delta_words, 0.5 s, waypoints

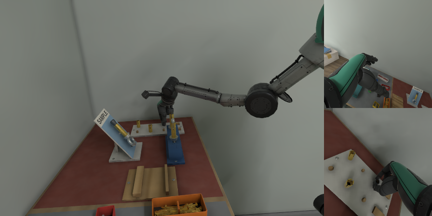R -20 372 870, 0 100 1, -25 -1 97, 5, tips 15 32 124, 16 60 125, 6 44 69, -10 40 61, -21 40 55. L 128 -171 146, -53 60 59, 78 8 62, 96, tips 15 12 123, 21 -106 124, 4 -106 125, -13 -107 122, -28 -104 102. Base. Camera 398, -2 33 94, 100 7 0

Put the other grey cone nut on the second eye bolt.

R up 24 near 1 tipaway 0 close 5t501511497i502490497m500500495r500501496l500501496 L right 0 B500500500
